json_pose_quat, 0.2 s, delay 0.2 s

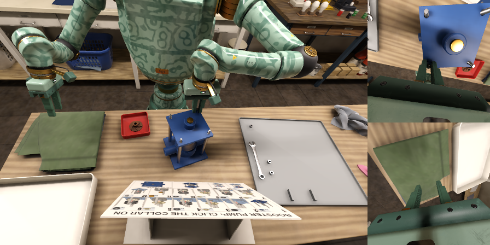R 446 -315 172, 34 -2 -94, 91 25 33, 38. L 358 177 192, 0 1 -100, 25 -97 -1, 12. Base. Camera 770 148 660, -59 -2 -81, -14 99 8
{"right": {"position": [0.446, -0.315, 0.172], "rotation": [0.144, 0.606, 0.776, 0.097], "gripper": 0.038}, "left": {"position": [0.358, 0.177, 0.192], "rotation": [0.004, -0.992, -0.128, -0.002], "gripper": 0.012}, "base": [0.000, 0.000, 0.000]}

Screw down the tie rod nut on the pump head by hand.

{"right": {"position": [0.445, -0.315, 0.172]}, "left": {"position": [0.356, 0.175, 0.192], "rotation": [0.004, -0.951, 0.311, 0.002], "gripper": 0.000}}
